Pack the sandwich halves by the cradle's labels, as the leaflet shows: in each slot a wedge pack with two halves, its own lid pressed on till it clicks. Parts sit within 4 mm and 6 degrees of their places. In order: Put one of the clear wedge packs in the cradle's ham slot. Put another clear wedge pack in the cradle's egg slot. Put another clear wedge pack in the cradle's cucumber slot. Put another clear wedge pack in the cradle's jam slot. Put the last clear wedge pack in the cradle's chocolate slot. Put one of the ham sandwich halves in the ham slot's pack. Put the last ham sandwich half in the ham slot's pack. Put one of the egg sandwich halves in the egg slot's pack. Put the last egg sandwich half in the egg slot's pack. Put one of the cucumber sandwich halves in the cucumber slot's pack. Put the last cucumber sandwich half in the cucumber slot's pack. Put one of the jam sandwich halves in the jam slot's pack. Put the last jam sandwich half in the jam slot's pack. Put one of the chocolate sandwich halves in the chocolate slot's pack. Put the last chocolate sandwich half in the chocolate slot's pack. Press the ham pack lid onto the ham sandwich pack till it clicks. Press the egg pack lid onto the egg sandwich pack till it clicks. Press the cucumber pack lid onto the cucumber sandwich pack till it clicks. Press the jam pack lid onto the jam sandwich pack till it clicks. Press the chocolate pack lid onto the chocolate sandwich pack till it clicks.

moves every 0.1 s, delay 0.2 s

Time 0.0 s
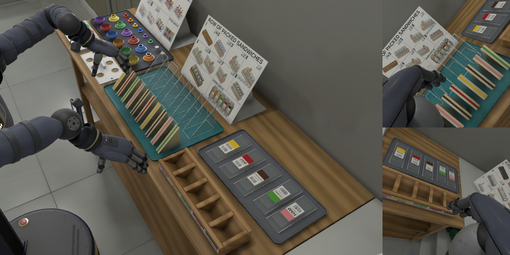C545 R457701413500600500598500518096t515488623i521606624m504606625r487607622l472604602e381634350 L432706526500600500402500482096t515512623i521394624m504394625r487393622l472396602e372686589

hold
B500500497
B500500488
B500500476
R500500498 B500500463
L500500498 B500500452
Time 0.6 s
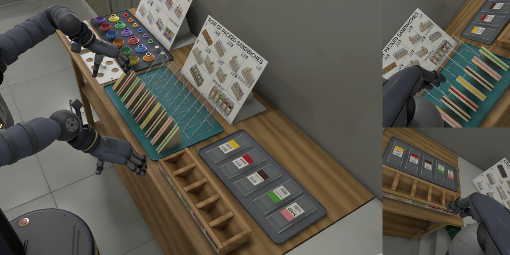C545 R456701409500600500599500514096t515488623i521606624m504606625r487607622l472604602e377634348 L434706523500600500401500485096t515512623i521394624m504394625r487393622l472396602e376686587

R499500498 B500500443
L500500498 B500500436
B500500430
B500500425
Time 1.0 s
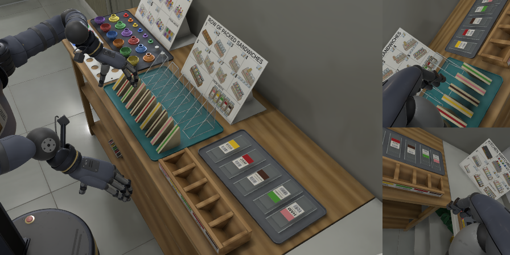C545 R446701388500600500600500498096t515488623i521606624m504606625r487607622l472604602e358634340 L444706504500600500400500502096t515512623i521394624m504394625r487393622l472396602e396686577

R499500499 L500499499 B500500422
B500500421
B500500422
B500500425
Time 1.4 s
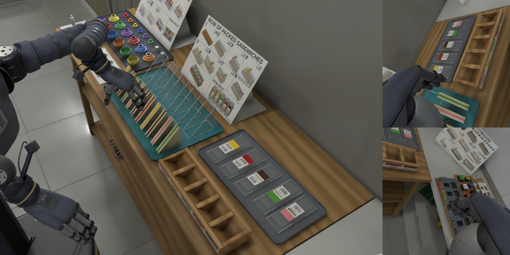C545 R426701361500600500597500475096t515488623i521606624m504606625r487607622l472604602e330634336 L451706475500600500403500524096t515512623i521394624m504394625r487393622l472396602e422686557

B500500431
L500500501 B500500438
B500500446
R501500501 L500500502 B500500456
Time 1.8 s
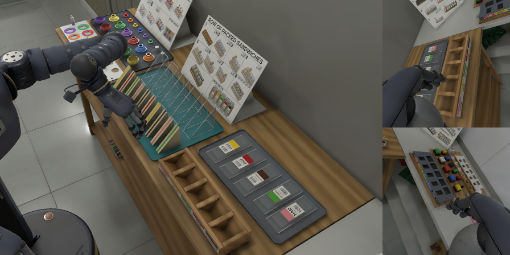C545 R403701342500600500590500456096t515488623i521606624m504606625r487607622l472604602e304634337 L451706448500600500410500544096t515512623i521394624m504394625r487393622l472396602e440686534

B500500467
R501499501 B500500479
R501499501 B500500491
R502499501 L501500502 B506500499
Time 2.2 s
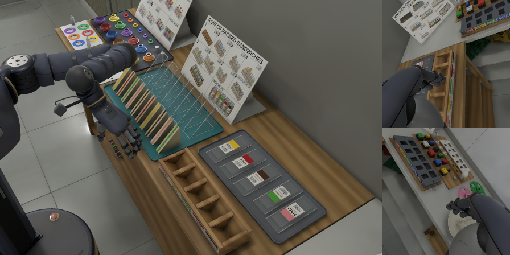C545 R391701335500600501584500446096t515488623i521606624m504606625r487607622l472604602e291634340 L449706435500600500415500553096t515512623i521394624m504394625r487393622l472396602e447686522

B517500501
B530500500
R504503497 B541500500
B551500500
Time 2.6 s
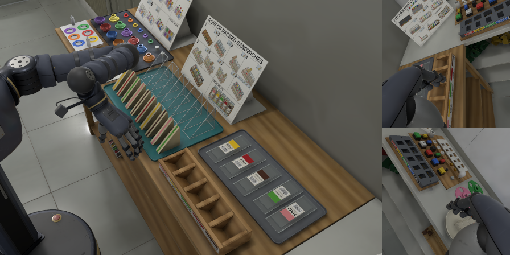C545 R395700332501600500584500446096t515488623i521606624m504606625r487607622l472604602e297634337 L454705432501600500416501554096t515512623i521394624m504394625r487393622l472396602e453686519

B558500500
B563500500
B564500501
B563500500
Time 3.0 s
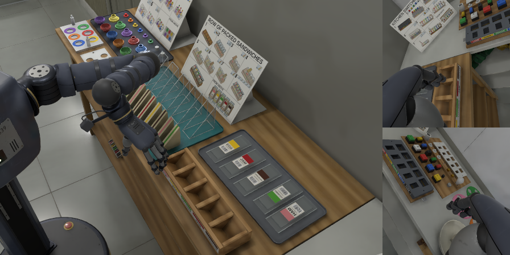C545 R416701318500600500584500446096t515488623i521606624m504606625r487607622l472604602e317634324 L475706419500600500416500554096t515512623i521394624m504394625r487393622l472396602e473686506

B559500500
B553500500
B544500500
B533500500
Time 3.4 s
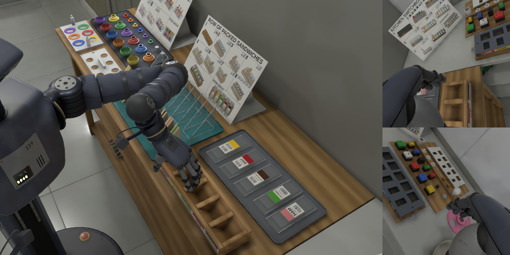C545 R439701304500600501584501446096t515488623i521606624m504606625r487607622l472604602e339634310 L498706404500600500416500554096t515512623i521394624m504394625r487393622l472396602e495686492

B521500500
B508500501
B501500508
B499500521
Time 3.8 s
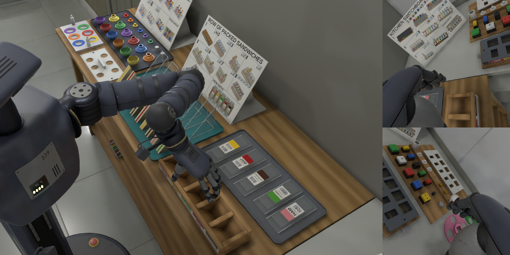C545 R447701299500600501584501446096t515488623i521606624m504606625r487607622l472604602e347634305 L506706399500600500416500554096t515512623i521394624m504394625r487393622l472396602e503686487

R500499502 B500500536
B500500549
R504501501 L503502502 B500500559
B500500567
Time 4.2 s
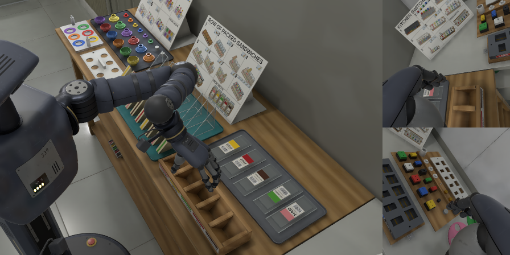C545 R458701306500600500589500455096t515488623i521606624m504606625r487607622l472604602e359634302 L507706412500600500411500545096t515512623i521394624m504394625r487393622l472396602e497686498

B500500572
R499499501 B500500575
B500500575
B500500572
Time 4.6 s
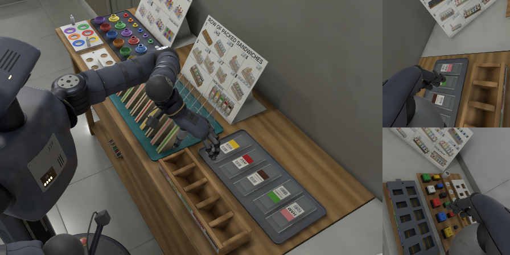C545 R481701326500600500597500474096t515488623i521606624m504606625r487607622l472604602e385634301 L506706439500600500403500526096t515512623i521394624m504394625r487393622l472396602e478686522

B500500565
B500500557
L499499499 B500500546
B500500533
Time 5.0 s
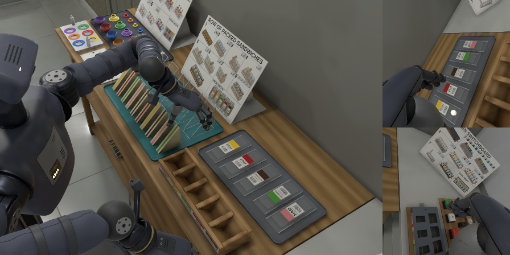C545 R499701348500600500600500494096t515488623i521606624m504606625r487607622l472604602e409634304 L501706464500600500400500506096t515512623i521394624m504394625r487393622l472396602e457686539

R499500498 B500500519
hold
R499500498 L500499498
hold
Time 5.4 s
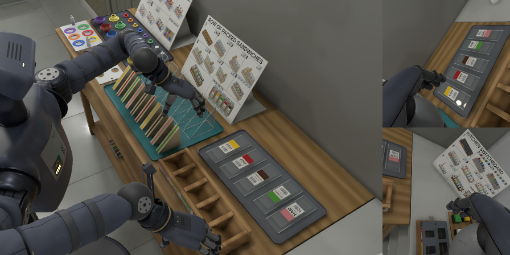C545 R503701356500600500600500501096t515488623i521606624m504606625r487607622l472604602e417634306 L498706472500600500400500499096t515512623i521394624m504394625r487393622l472396602e449686544

L500500499
hold
hold
hold
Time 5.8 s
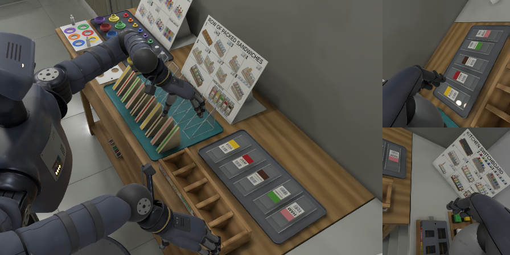C545 R503701355500600500600500500096t515488623i521606624m504606625r487607622l472604602e417634306 L498706471500600500400500499096t515512623i521394624m504394625r487393622l472396602e449686543

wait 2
Li501500500r500516501l500505502
Li502500500m501500500r500543492l502529507
Li502500500m502500500r502562465l506558491
Lr503547448l507558463
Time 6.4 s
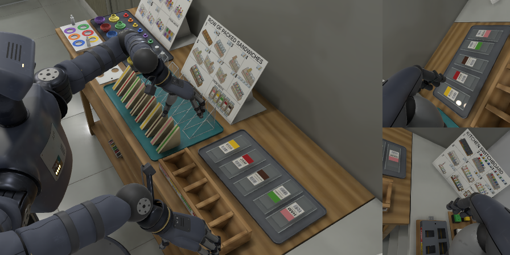C545 R503701355500600500600500500096t515488623i521606624m504606625r487607622l472604602e416634306 L498706471500600500400500499096t515512623i522395624m504394625r487404623l472400604e449686543

Ll505531455
Lr501503481l501506468
Ll500500490
Lt500498501i501504501m500502500r500499496l500500495
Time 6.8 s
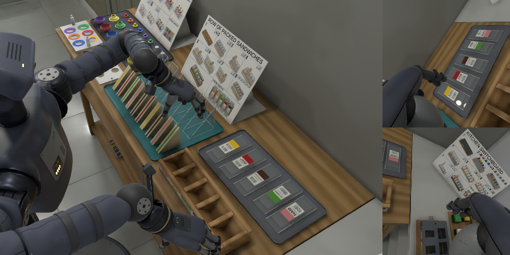C545 R503701355500600500600500500096t515488623i521606624m504606625r487607622l472604602e416634306 L498706471500600500400500499096t515512623i523394624m506394625r490461571l479462567e449686543

L501502503501502499500t500489501i501514501m500511500
L502506507502505499500t500489501i500514501m500512500l500499498
L503512515504509498500t500488500i500506500m500512500
L505516522506513497500t500495500i500502500m500505500
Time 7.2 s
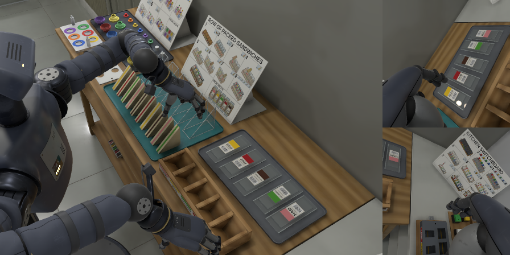C545 R503701355500600500600500500096t515488623i521606624m504606625r487607622l472604602e416634306 L498706472501600501400501501087t515505624i524405626m506401625r490460567l478461560e448686545

L506519526507515496500t500497500m500501500
L506521527507516495500i500502500m500501500
L506521527508517495500
L505521527508517495500
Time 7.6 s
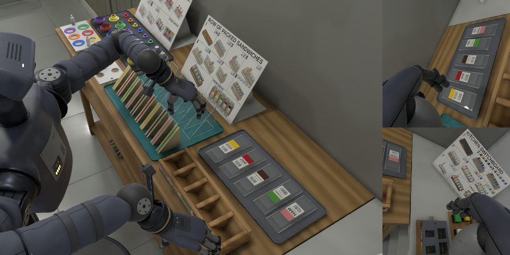C545 R503701355500600500600500500096t515488623i521606624m504606625r487607622l472604602e416634306 L501714482506599509402504521074t515498624i524409626m506408625r490460567l479461560e436690552

L506521527507516495500
L506522527507516496500
L506522528508516496500
L506521528508517495500
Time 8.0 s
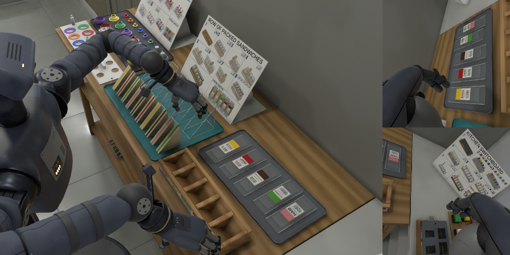C545 R503701355500600500600500500096t515488623i521606624m504606625r487607622l472604602e416634306 L504723494517597518411507545073t515497624i524410626m506409625r490460567l479461560e423692558

L506521527507517495500
L506521527507517496500
L506522528508516496500
L506522528508516495500
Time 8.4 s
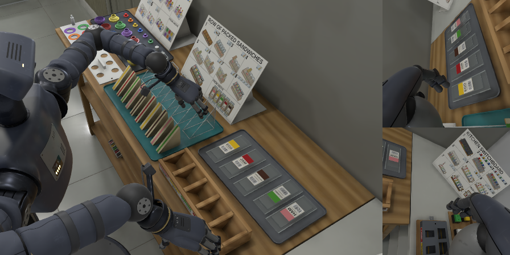C545 R503701355500600500600500500096t515488623i521606624m504606625r487607622l472604602e416634306 L507732506528593523426506566073t515497624i524410626m506409625r490460567l479461560e413691561

L506524527508516495500
L506526525507515496500
L505525518505510498500
L505521510502505499500
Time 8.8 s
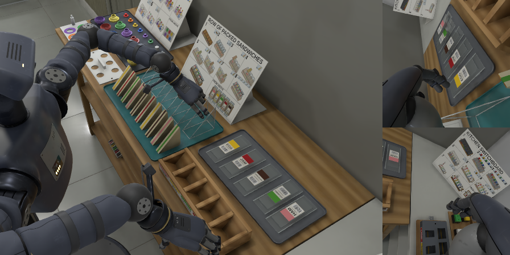C545 R503701355500600500600500500096t515488623i521606624m504606625r487607622l472604602e416634306 L511743519541588525446501584073t515497624i524410626m506409625r490460567l479461560e409691561

L503513503
hold
hold
hold
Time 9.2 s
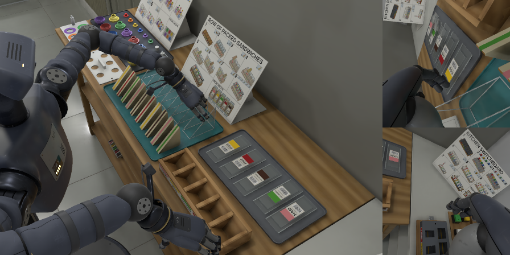C545 R503701355500600500600500500096t515488623i521606624m504606625r487607622l472604602e416634306 L512749521543587525449500586073t515497624i524410626m506409625r490460567l479461560e410692561

hold
hold
L501507501
L502514501501500499500
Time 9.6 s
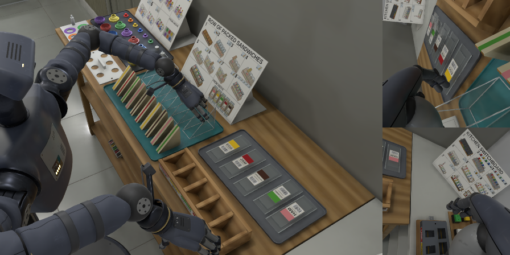C545 R503701355500600500600500500096t515488623i521606624m504606625r487607622l472604602e416634306 L512749521543587525449500586073t515497624i524410626m506409625r490460567l479461560e410692561

L503521502
L504524503t500495500i500503500m500504500
L504522503t500488500i500511500m500512500
L503516502t500493500i500506500m500508500
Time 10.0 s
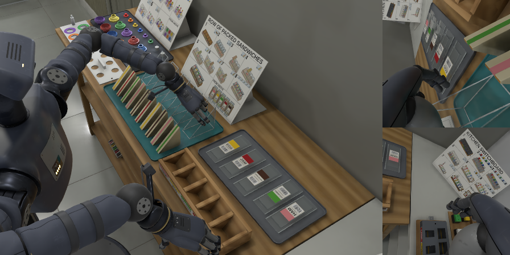C545 R503701355500600500600500500096t515488623i521606624m504606625r487607622l472604602e416634306 L514757522543586526449500586071t515496624i524410626m506410625r490460567l479461560e412694561

L501508501t500495500i500501500m500502500r500500499l500500499
L500503500t500490499i500503499m500503499r500500497l500500498
Lt500485499i499506500m500506499l501500497
L500500500r500500497
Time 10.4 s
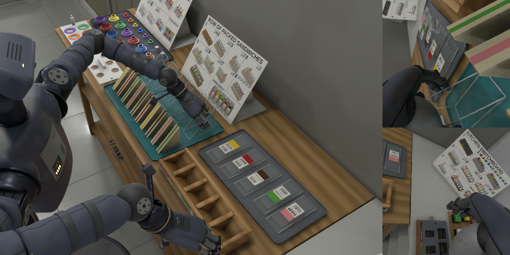C545 R503701355500600500600500500096t515488623i521606624m504606625r487607622l472604602e416634306 L514762523543586526449500586056t515488624i524417625m506417625r490460565l478461559e413696560

Lt501486499i499508500m500509499r500500497l501499497
Lr500500497
Lt501486498r500500497l500500498
Lr500500497l500500498
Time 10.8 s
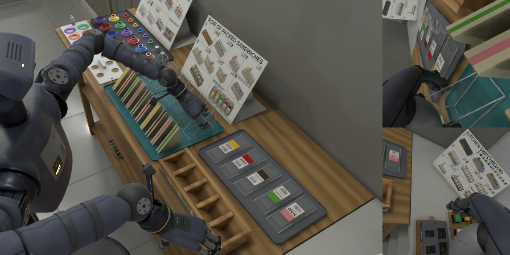C545 R503701355500600500600500500096t515488623i521606624m504606625r487607622l472604602e416634306 L514762523543586526449500586053t515486624i523418626m506418625r490460561l479460555e413696560

hold
Lr500499497l500499498
L500499500
L500492500
L500481499r499499499l500499499
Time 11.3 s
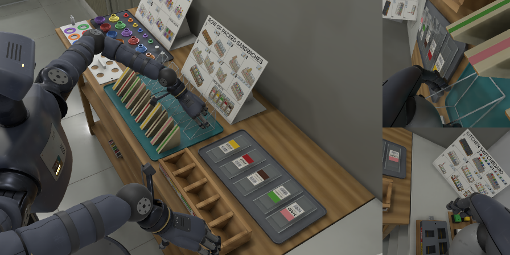C545 R503701355500600500600500500096t515488623i521606624m504606625r487607622l472604602e416634306 L514762523543586526449500586053t515486624i523418626m506418625r491459557l479459552e413696560

L500466495498500502500
L499455489497500505500
L499454479495500509500r500499499e511492499
L499460469492500513500
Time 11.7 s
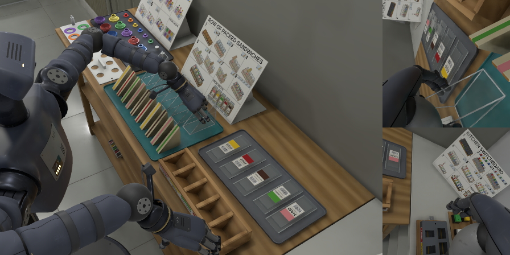C545 R503701355500600500600500500096t515488623i521606624m504606625r487607622l472604602e416634306 L514749521541588524449500586053t515486624i523418626m506418625r490458557l478458551e412693561

L500471464491500516500
L499482463490500517500
L499487462490500517500
L499488462490500517500
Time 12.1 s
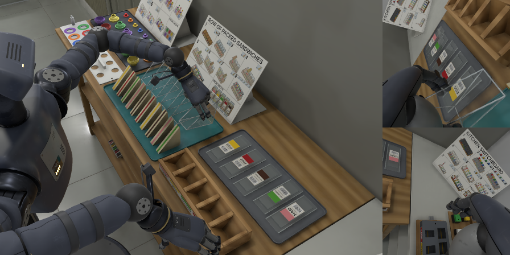C545 R503701355500600500600500500096t515488623i521606624m504606625r487607622l472604602e416634306 L513736506520597512449500586053t515486624i523418626m506418625r490458556l478458551e423693558

L498489462490500517500
L497492462490500516500
L490497459491500515500
L482504457491500514500
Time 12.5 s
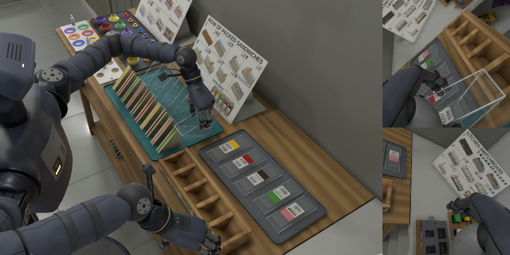C545 R503701355500600500600500500096t515488623i521606624m504606625r487607622l472604602e416634306 L511732489495600498450500586053t515486624i523418626m506418625r490458556l478458551e436694552

L473513461493500511500e504505497
L469519467496500507500
L474517478
L482512487499500501500
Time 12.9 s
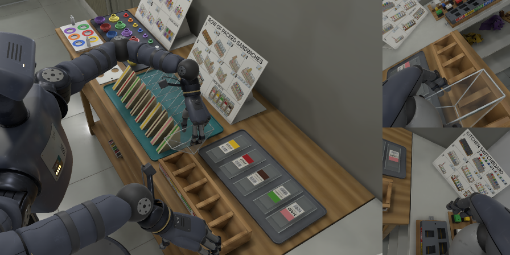C545 R503701355500600500600500500096t515488623i521606624m504606625r487607622l472604602e416634306 L500736472479597488450500586053t515486624i523418626m506418625r490458556l478458551e439697550

L491506495
hold
hold
hold
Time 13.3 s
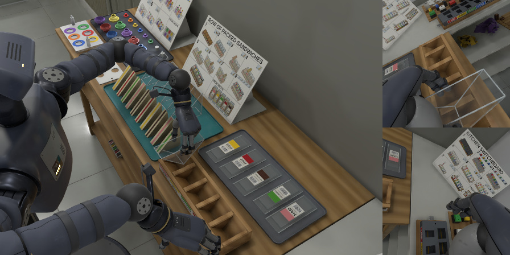C545 R503701355500600500600500500096t515488623i521606624m504606625r487607622l472604602e416634306 L495739468478597488450500586053t515486624i523418626m506418625r490458556l478458551e438698551

hold
L498505500499500500500
L497512500
L497519500499500500500
L499523500
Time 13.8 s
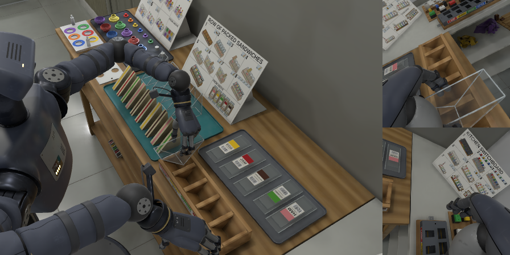C545 R503701355500600500600500500096t515488623i521606624m504606625r487607622l472604602e416634306 L494742468478597487450501586053t515486624i523418626m506418625r490458556l478458551e437699551

L500523500
L500521500t501489499i500506499m500506499
L500516500t500496500i500502500m500502500
L499510500t500501500i500499500m500499500
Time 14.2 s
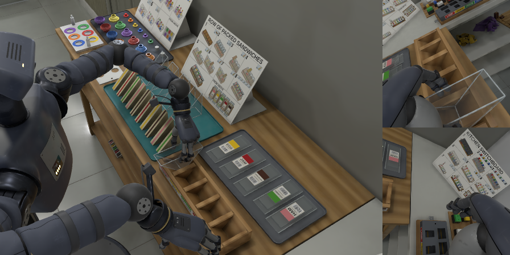C545 R503701355500600500600500500096t515488623i521606624m504606625r487607622l472604602e416634306 L494751468478597486450501586053t515487624i523418626m506418625r490458556l478458551e436702551

L499504500t500502500i500497500m500498500
Lt500503500i500496500m500497500
L500500500t500503500i500496500m500496500
Lt500504500i500499500m500497500r500500501l500500501
